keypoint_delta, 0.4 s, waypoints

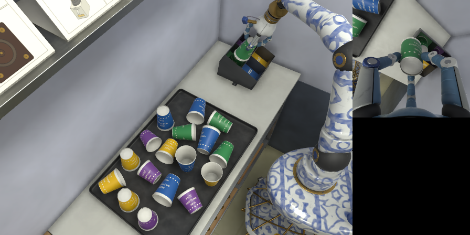R 258 831 924, -32 93 17, 49 0 87, 49, tips 0 -33 146, 28 16 146, -29 16 146. Base. Camera 1111, -6 83 56, 100 7 0

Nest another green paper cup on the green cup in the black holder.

R514521537502498532499497498t500504499i496497499m505497499
